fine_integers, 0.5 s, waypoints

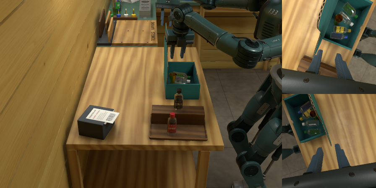R 557 -177 262, 8 31 -95, 99 -14 4, 30. L 525 149 241, 5 -25 -97, -99 -16 -1, 32. Base. Camera 651 1516 874, 2 -86 -52, -100 -2 -1
55676,-17657,26208,-22043,-19301,-4011,3009,52530,14939,24112,22583,-19320,3006,3229,0,0,0

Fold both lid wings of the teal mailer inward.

56214,-16525,24181,-21412,-20990,-2084,3009,56203,16829,23764,21116,-21146,2181,2929,0,6,1
